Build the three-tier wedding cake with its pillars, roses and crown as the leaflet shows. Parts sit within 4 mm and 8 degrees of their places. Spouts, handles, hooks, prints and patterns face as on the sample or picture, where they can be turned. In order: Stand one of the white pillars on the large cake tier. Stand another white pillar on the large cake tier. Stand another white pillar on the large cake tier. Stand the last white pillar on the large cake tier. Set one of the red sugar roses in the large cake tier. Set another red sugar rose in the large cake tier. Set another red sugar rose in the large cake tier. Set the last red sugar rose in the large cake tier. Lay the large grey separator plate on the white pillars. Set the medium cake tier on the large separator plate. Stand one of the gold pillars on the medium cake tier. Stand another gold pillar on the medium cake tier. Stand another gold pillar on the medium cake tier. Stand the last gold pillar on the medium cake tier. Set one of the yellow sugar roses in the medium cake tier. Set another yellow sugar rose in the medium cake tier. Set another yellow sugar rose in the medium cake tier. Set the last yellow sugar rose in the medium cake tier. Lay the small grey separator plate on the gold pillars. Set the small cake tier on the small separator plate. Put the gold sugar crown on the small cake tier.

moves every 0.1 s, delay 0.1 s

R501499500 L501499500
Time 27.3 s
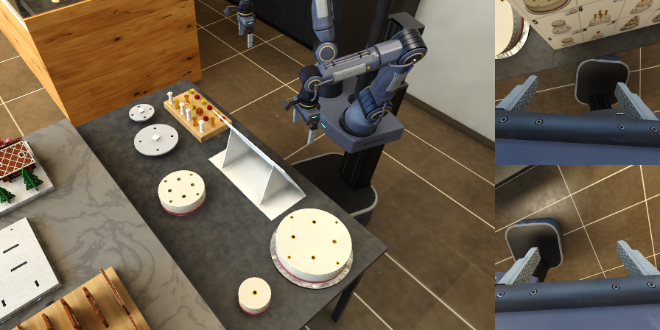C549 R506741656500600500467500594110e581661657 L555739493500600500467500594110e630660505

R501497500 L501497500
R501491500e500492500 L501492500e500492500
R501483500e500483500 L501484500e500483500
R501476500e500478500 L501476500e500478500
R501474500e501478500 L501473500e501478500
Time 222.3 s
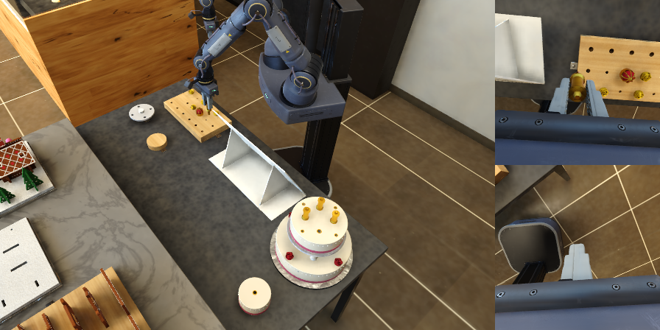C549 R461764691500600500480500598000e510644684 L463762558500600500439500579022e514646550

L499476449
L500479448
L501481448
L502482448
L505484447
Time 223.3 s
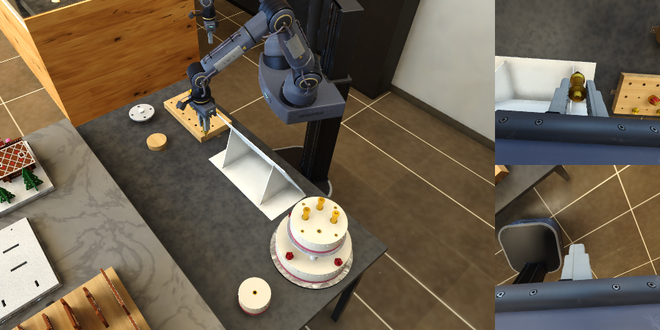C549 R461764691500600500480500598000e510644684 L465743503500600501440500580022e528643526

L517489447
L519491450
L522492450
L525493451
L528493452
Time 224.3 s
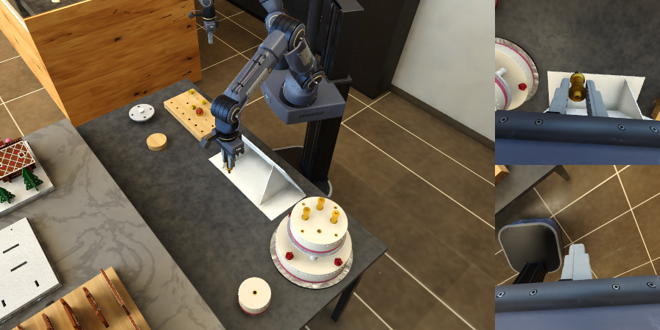C549 R461764691500600500480500598000e510644684 L489735450500600500440500580022e534649508

L541498460
L541498464
L544499465
L545500467
L545501469
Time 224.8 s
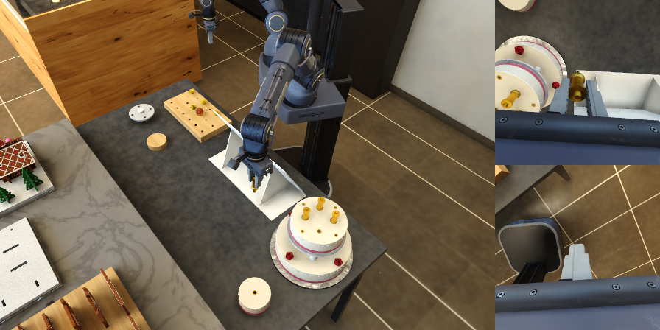C549 R461764691500600500480500598000e510644684 L511735429500600500440500580022e539654499

L548502469500501500500
L549504471
L549504474
L549505476
L549507477
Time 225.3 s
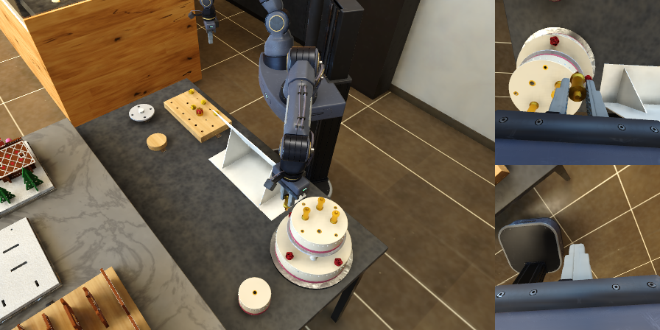C549 R461764691500600500480500598000e510644684 L535736412500600501441500581022e546663489

L549511478
L548514480
L537515486
L524515492
L511511497
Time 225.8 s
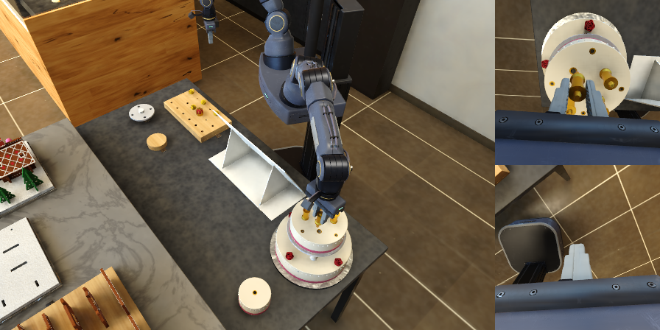C549 R461763690500600500480500598000e509644684 L558744401500600501441500581022e556675479

L504505500
hold
hold
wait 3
L500498503
hold
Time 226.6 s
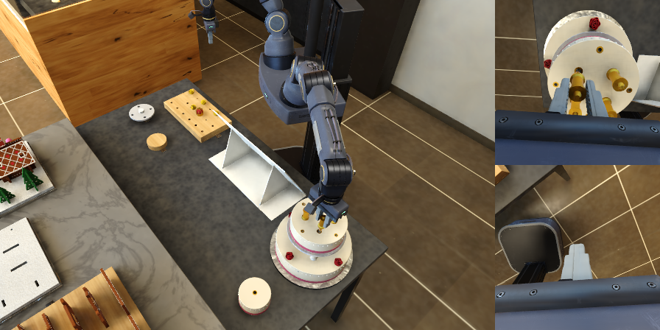C549 R461764690500600500480500598000e509644684 L560746401500600500441500581022e557677478

hold
hold
L500502501
L500506501
L500511501
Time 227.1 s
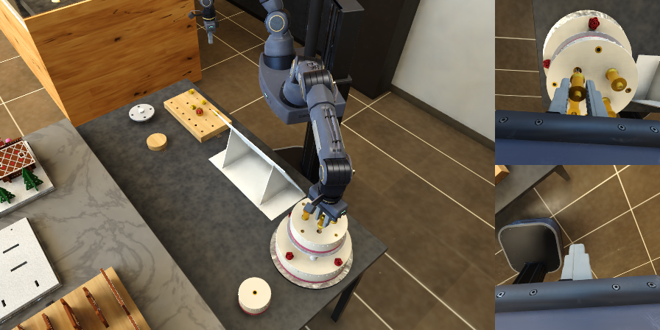C549 R461764690500600500480500598000e509644684 L559747401500600500441500581022e557676478

L500514500
L501515501
L501516501
L501516501
L501513501
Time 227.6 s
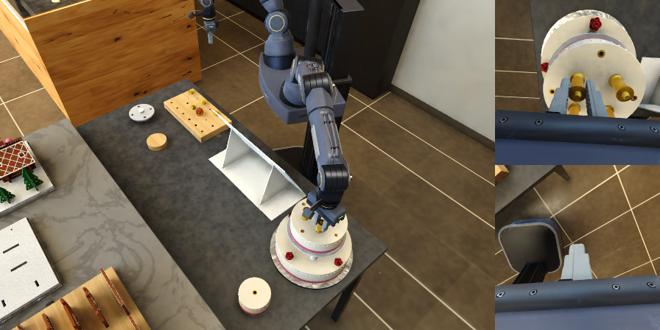C549 R461764691500600500480500598000e509644684 L559753401500600500441500581022e556678478

L501509501
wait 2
L501503501500500500513
L501501501500500500517
L501500501
hold
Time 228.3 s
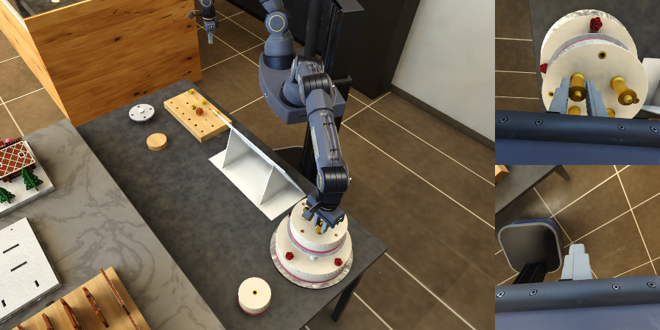C549 R461764691500600500480500598000e509644684 L559755401500600500441500581023e556679477

hold
L501497501
L501491501
L501482501
L500473502
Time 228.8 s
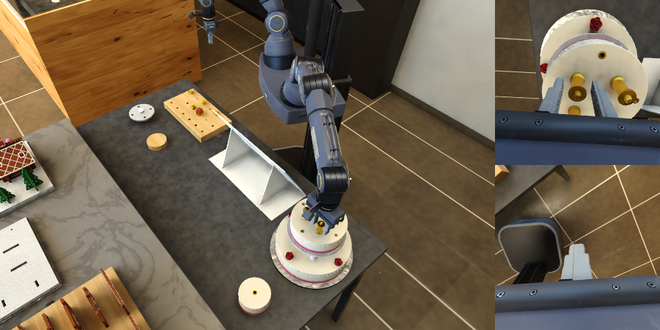C549 R461763690500600500480500598000e509644684 L559754401500600500441500581039e556679477

L498469504
L489473511
L477479520500499500500
L466486530
L459491536500498501500
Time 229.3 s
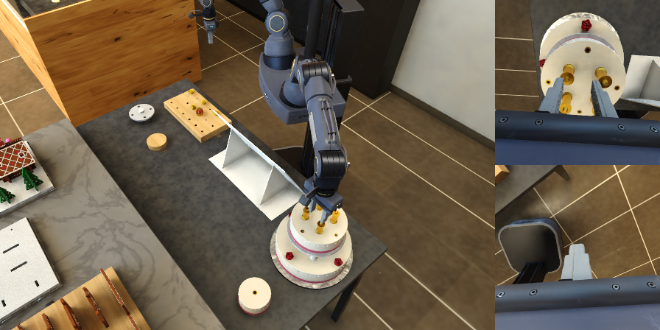C549 R461763690500600500480500598000e509644684 L554741405500600500441500580039e554670483

L458496538
L458498539501498500500
L460500540
L460501540500498500500
L460502541
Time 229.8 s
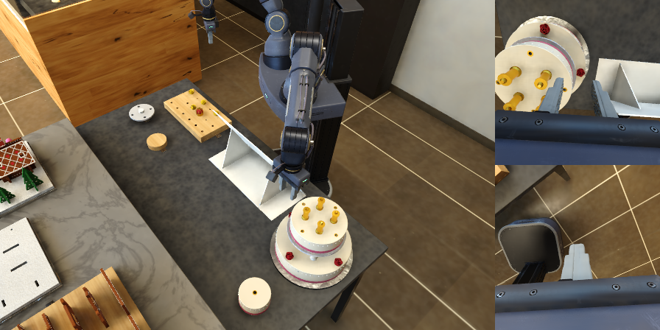C549 R461764691500600500480500598000e509644684 L532739425500600500438500579039e548653497

L461503541500498500500
L462504542
L463504543501498500500
L464504543
L464505543500498501500
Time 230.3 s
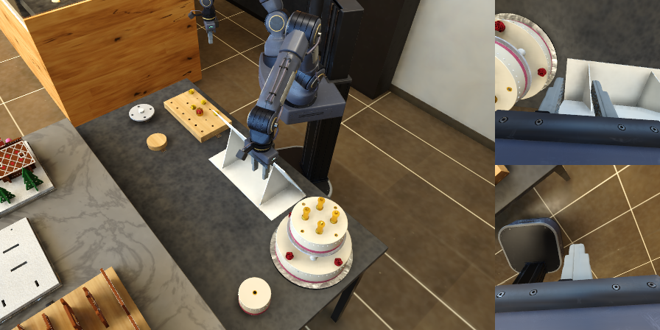C549 R461764691500600500480500598000e510644684 L512741448501600500435501576039e546645508

L465506544
L465506545500498500500
L467506545501498500500
L468507546
L468508547500498500500
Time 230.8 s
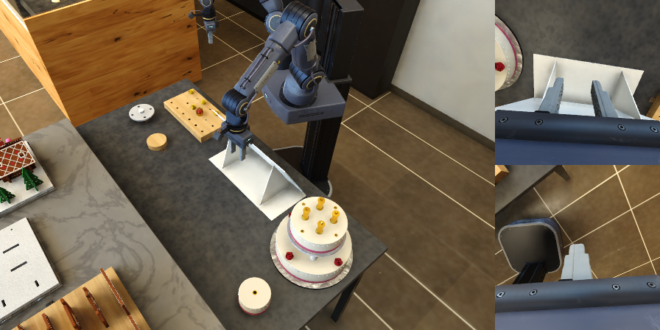C549 R461764691500600500480500598000e510644684 L493744472500600500433500574039e543642515

L470508547500498500500
L470508549
L471508547500498501500
L472509547
L474509549501498500500
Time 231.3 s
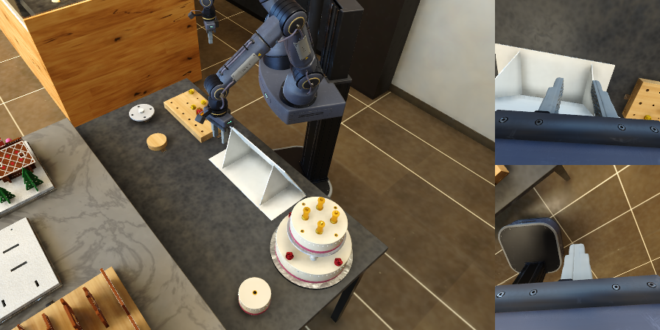C549 R461764691500600500480500598000e510644684 L477749498500600499431500572039e535642521

L475509549501498500500e475503519
L475509549e474504521
L475510551500499500500e475506522
L477510549500498500500
L479511550500498501500
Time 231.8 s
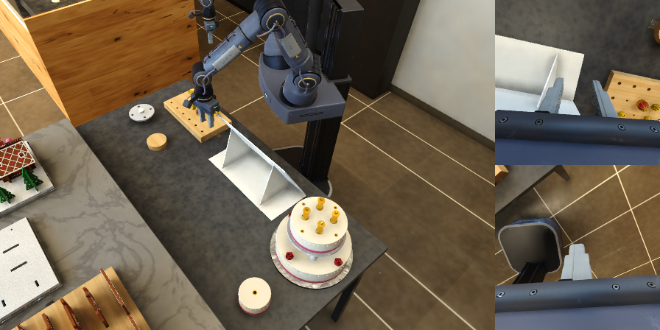C549 R461764691500600500480500598000e510644684 L463755525500600500429500570039e522644531

L479511551500498501500
L480511551
L480511552501498500500
L482512551
L483513552500498501500
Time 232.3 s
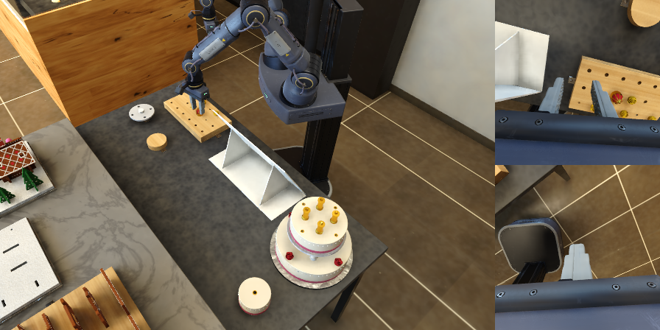C549 R461764691500600500480500598000e510644684 L453761553500600500426500567039e510649546

L484513552
L485513553500499500500
L486514552501498500500
L487514552
L488515552500498501500
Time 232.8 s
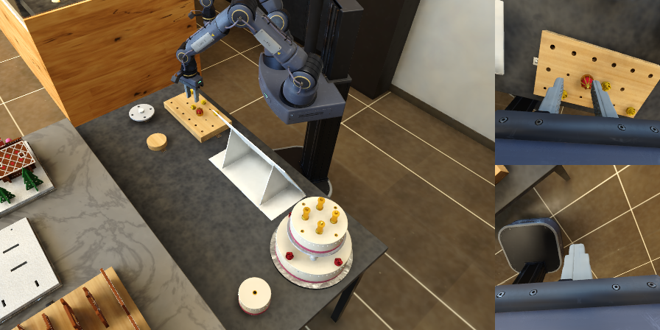C549 R461764691500600500480500598000e510644684 L444768581501600500424501565039e501658563

L489516553
L490516552500499500500
L490518552501498500500
L491519550501498501500
L492522551
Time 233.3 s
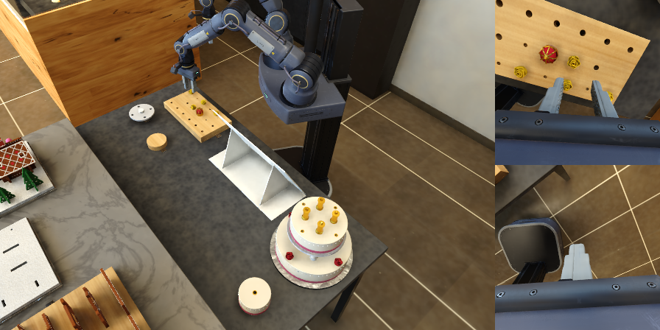C549 R461764691500600500480500598000e510644684 L439777610501600499422501563039e496673582

L493525548500499501500
L494529544500498500500
L497531531
L499532518501499501500
L499527506
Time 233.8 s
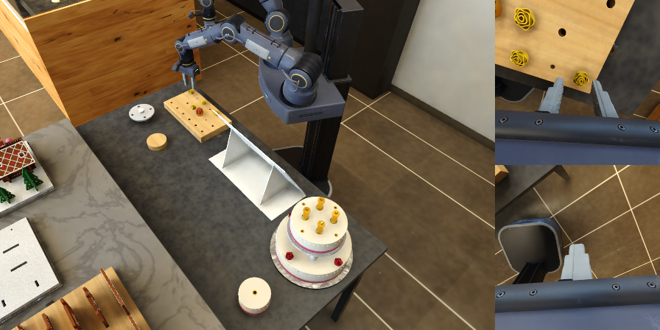C549 R461764691500600500480500598000e510644684 L436792634501600499420501560039e494696597

L500520500
L501510499
hold
hold
L501499499
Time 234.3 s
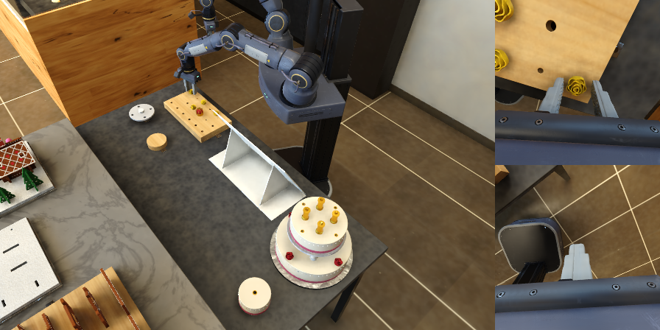C549 R461764691500600500480500598000e510644684 L435801636500600500420500560039e493703599

hold
hold
L501499498
L502499497
hold
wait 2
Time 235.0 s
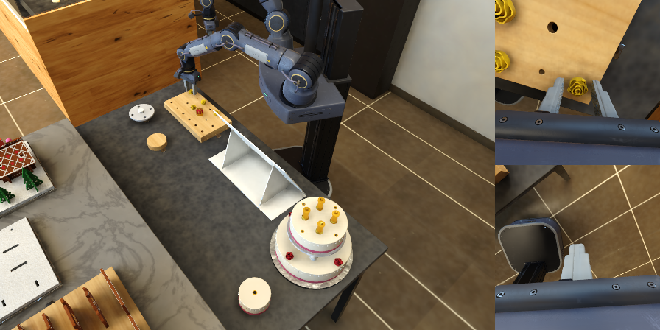C549 R461764691500600500480500598000e510644684 L436801635500600500420500560039e493703598

L501499499500500500480
hold
hold
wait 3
L501496500
L501488500500500500492
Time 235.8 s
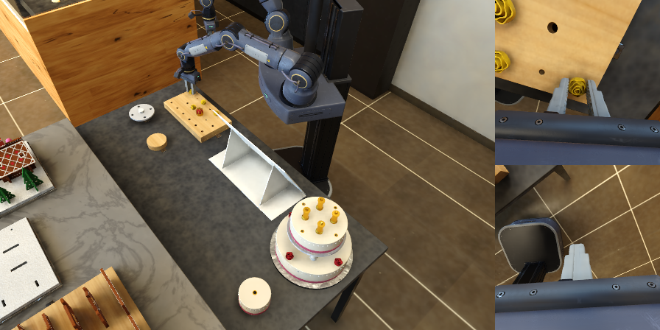C549 R461764691500600500480500598000e510644684 L436801635500600500420500560025e493703598

L500479500
L500472500
L502469495
L503467485
L504470472
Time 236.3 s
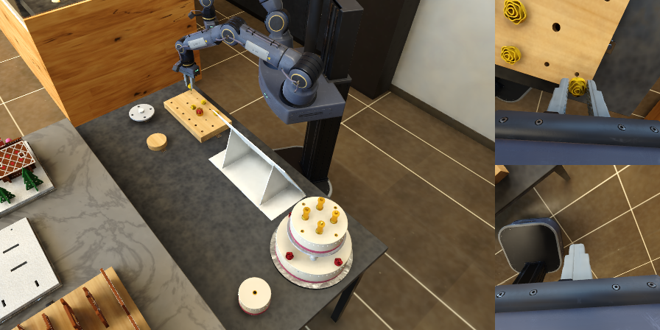C549 R461764691500600500480500598000e510644684 L435791635500600500420500560025e494694597

L506473459
L508476450
L510479447
L511481446
L511482446
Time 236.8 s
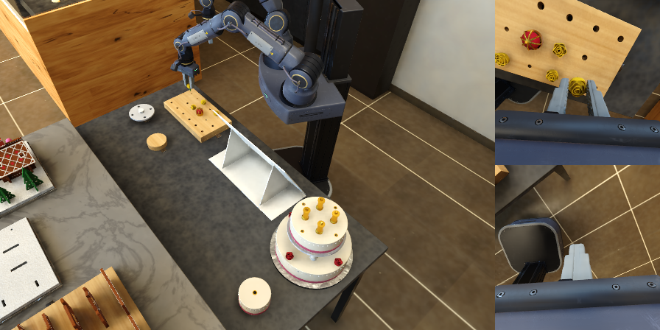C549 R461764691500600500480500598000e510644684 L438777613500600500420500560025e496674584

L512483445
L514485446500501500500
L515485445
L516486446
L516486446
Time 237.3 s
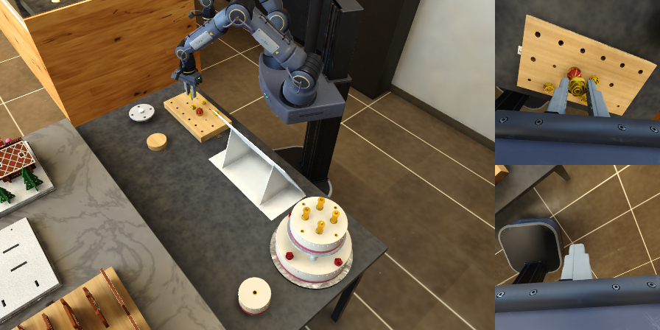C549 R461764691500600500480500598000e510644684 L443769585499600500421499561025e501659566

L518487446
L519487446
L521488447
L522488449
L522489449
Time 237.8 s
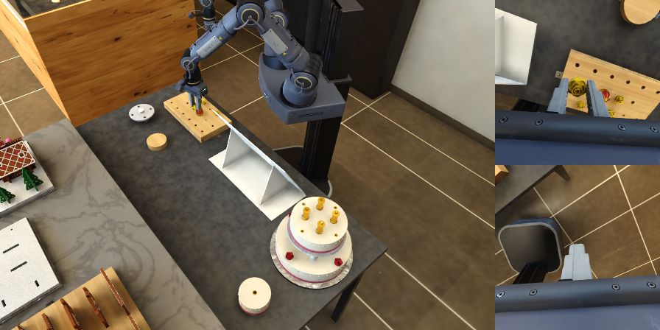C549 R461764691500600500480500598000e510644684 L452762556499600500421499561025e509650549

L524489448
L526489449500501499500
L527489450
L527490451
L528490450
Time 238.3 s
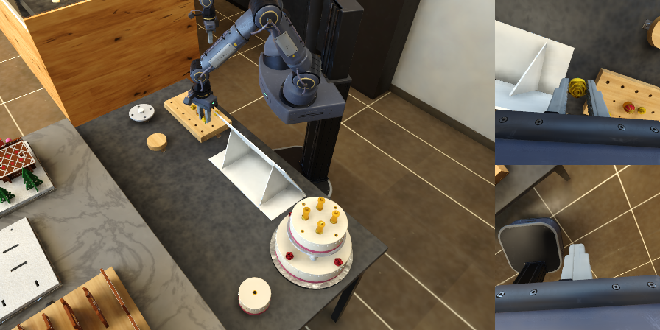C549 R461764691500600500480500598000e510644684 L463756529500600500421500562025e521644534

L529490452
L530491453
L531492454
L533492454
L534492455
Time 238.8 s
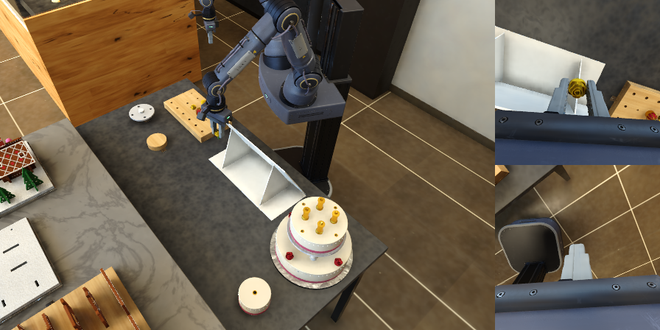C549 R461764691500600500480500598000e510644684 L478752502500600500421500562025e533642524

L535492455
L536492456
L537493458
L538494459499501500500
L539494459
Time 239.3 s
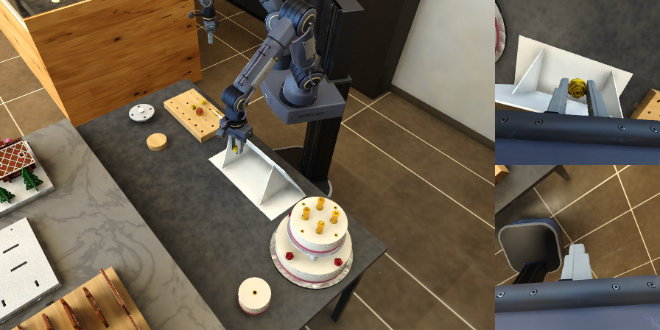C549 R461764691500600500480500598000e510644684 L496748478500600500421500562025e543641517

L540494459
L541495460
L542496461500500500500
L543497462
L543498463
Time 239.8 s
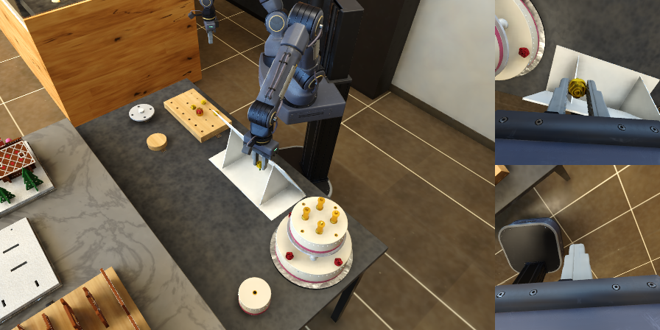C549 R461764691500600500480500598000e510644684 L516745456500600500422500562025e548642512

L543499465
L544501465
L545504466
L544507468
L537510474
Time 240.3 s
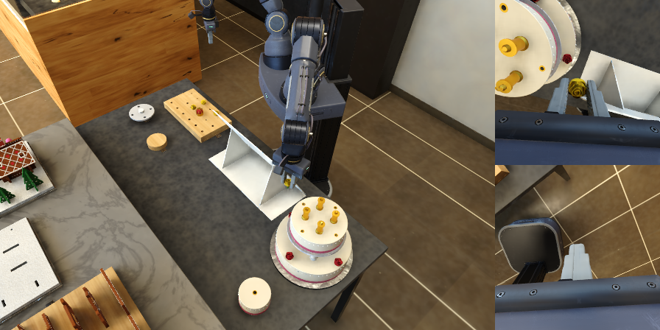C549 R461764691500600500480500598000e510644684 L539746436500600500422500562025e550648503

L525513483
L513511492
L505506498
hold
hold
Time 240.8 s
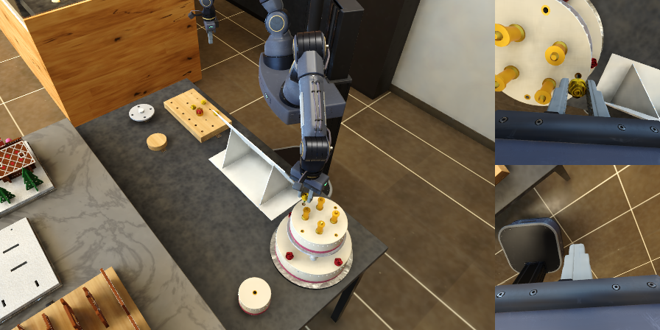C549 R461764690500600500480500598000e510644684 L550751427500600500422500562025e550654496

hold
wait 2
L501499502
hold
L500499501500501500500
L500499501
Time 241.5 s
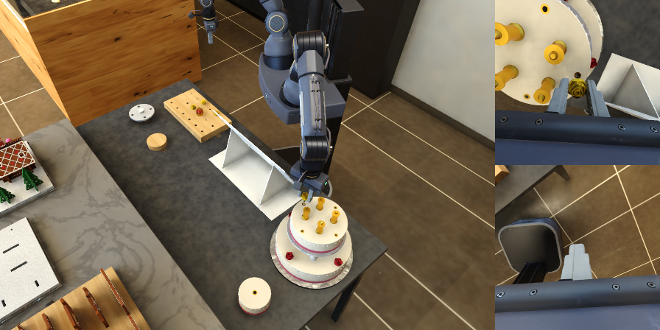C549 R461764691500600500480500598000e510644684 L550751428500600500422500562025e551654496

hold
hold
L502503502
L502508502
L502513502
L501516501
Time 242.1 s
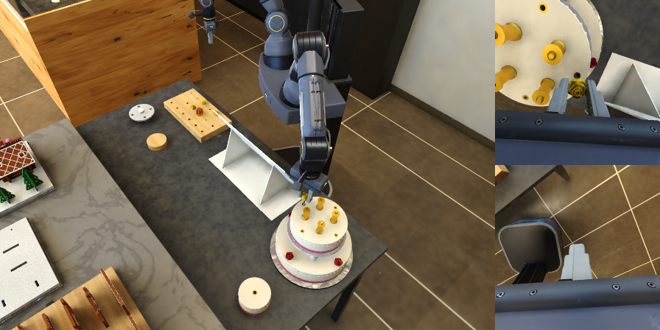C549 R461764691500600500480500598000e510644684 L550753428500600500422500563025e550655496

L501516501
L501513501
L501508502
hold
hold
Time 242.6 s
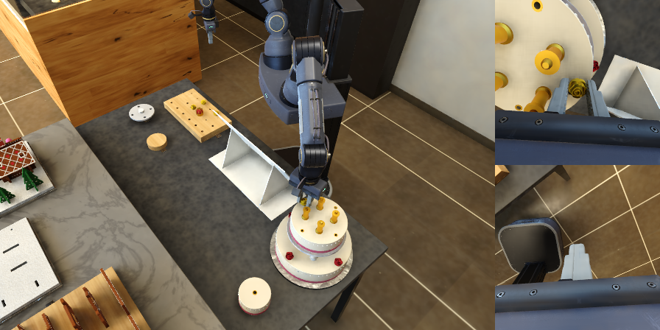C549 R461764691500600500480500598000e510644684 L550759428500600500422500563025e550657493

hold
L501500501500500500511
hold
hold
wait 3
L501499501500500500503
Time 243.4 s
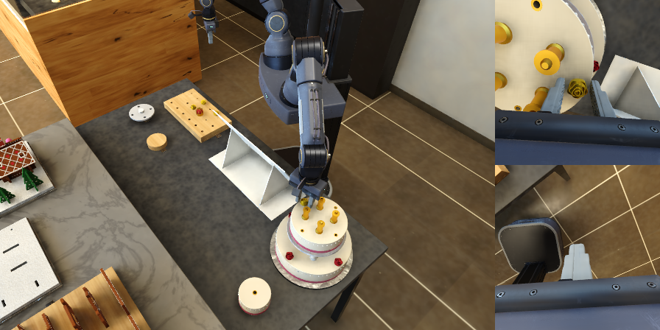C549 R461764691500600500480500598000e510644684 L550760428500600500422500563036e550657493

hold
L501496501
L500488501
L500478501
L501468500
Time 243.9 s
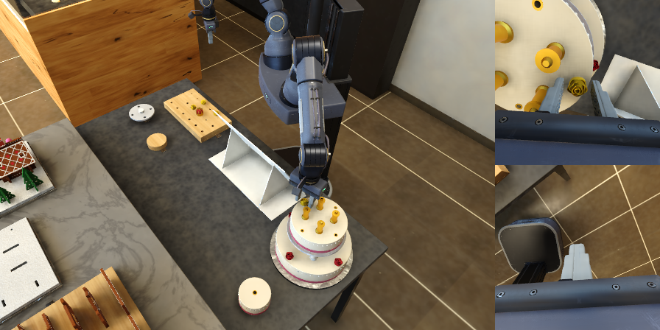C549 R461764690500600500480500598000e510644684 L550758428500600500422500563039e550656494

L498465502
L490469506
L477477512
L463485518
L454490523
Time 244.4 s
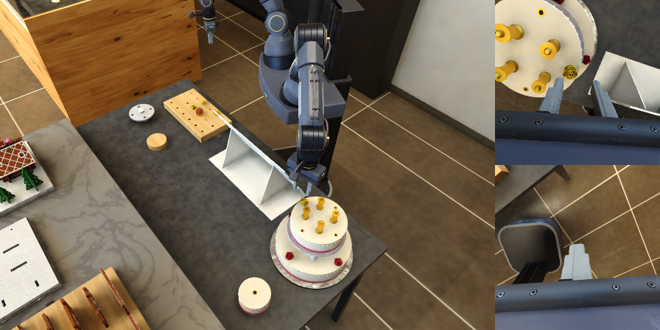C549 R461764691500600500480500598000e510644684 L545743430500600500422501563039e551650501

L451495526
L451498528
L452501530501499501500
L453502531
L455503531
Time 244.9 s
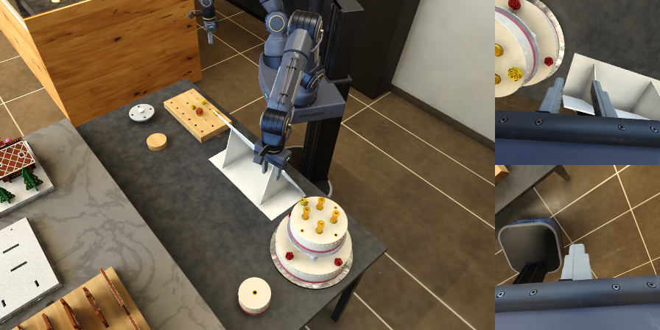C549 R461764691500600500480500598000e510644684 L520741445500600500422500563039e547645509

L455504533500500500500
L457505535
L458505536
L459506537
L461507539
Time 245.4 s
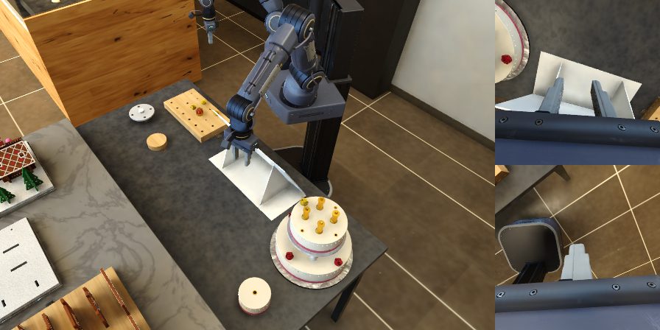C549 R461764691500600500480500598000e510644684 L496743463500600500422500562039e541644513

L462508540
L464508541
L465509544
L468509544500499500500
L470510546
